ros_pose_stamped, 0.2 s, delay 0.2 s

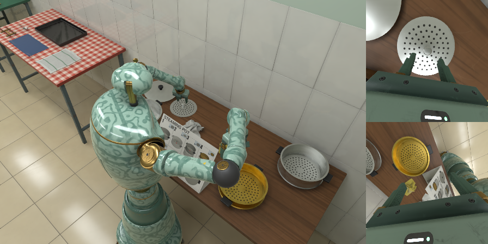R 404 -259 429, 0 -1 -100, -98 -18 0, 110. L 482 499 90, 18 18 -97, 71 -70 1, 55. Base. Camera -126 -913 1462, 28 64 -72, 91 -41 -1
right_pose: {position: {x: 0.4040, y: -0.2591, z: 0.4290}, orientation: {x: 0.769, y: -0.639, z: 0.002, w: 0.002}}
right_gripper: {position: 0.1100}
left_pose: {position: {x: 0.4818, y: 0.4991, z: 0.0895}, orientation: {x: -0.914, y: -0.384, z: -0.121, w: 0.046}}
left_gripper: {position: 0.0550}
base: {forward: 0.0000, left: 0.0000, turn_left: 0.000}

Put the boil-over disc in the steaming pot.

right_pose: {position: {x: 0.4041, y: -0.2592, z: 0.4289}, orientation: {x: 0.769, y: -0.639, z: 0.002, w: 0.002}}
left_pose: {position: {x: 0.4847, y: 0.5064, z: 0.0718}, orientation: {x: -0.914, y: -0.385, z: -0.121, w: 0.047}}
base: {forward: 0.0003, left: 0.0000, turn_left: 0.000}
